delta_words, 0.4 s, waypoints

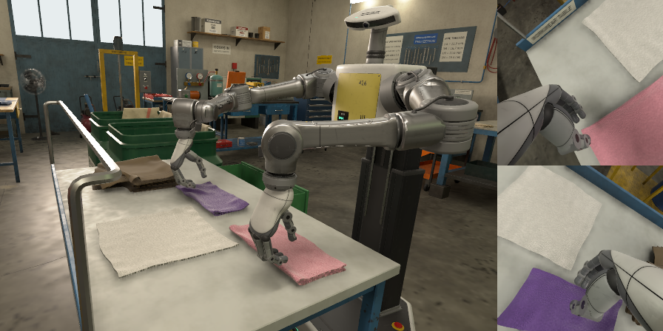R -159 343 1053, 56 80 23, -74 60 -30, 31, tips 15 27 134, 25 74 135, 6 75 135, -11 75 132. L 89 343 631, 50 80 33, 66 -60 44, 31, tips 15 -27 134, 25 -74 135, 7 -74 135, -11 -75 131. Base. Camera 1236, 1 26 96, 100 -4 0

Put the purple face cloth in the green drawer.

R open 1t500500500i500500500m500500500r500500500 L right 7 near 8 tipaway 0 close 1t500500500i500500500m500500500r500500500 B500494495
